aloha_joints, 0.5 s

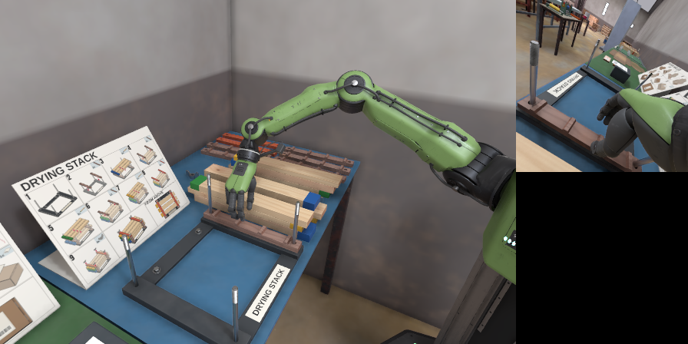R joints -41 123 70 51 99, 523 -466 85, -2 9 -100, 80 60 4, 39, tips 15 20 125, 24 74 126, 6 74 126, -10 40 66. Torso joints 526. Base. Camera 807 172 609, -39 -78 -50, -90 44 3
[-0.710, 2.149, 1.224, 0.888, 1.732, 0.41, 0.015, 0.020, 0.125, 0.024, 0.074, 0.126, 0.006, 0.074, 0.126, -0.010, 0.040, 0.066, 0.526, 0.000, 0.000, 0.000]

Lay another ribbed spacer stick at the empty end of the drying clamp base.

[-0.724, 2.041, 0.961, 1.221, 1.637, 0.41, 0.015, 0.020, 0.125, 0.024, 0.075, 0.126, 0.006, 0.074, 0.126, -0.010, 0.041, 0.065, 0.526, 0.000, 0.000, 0.000]
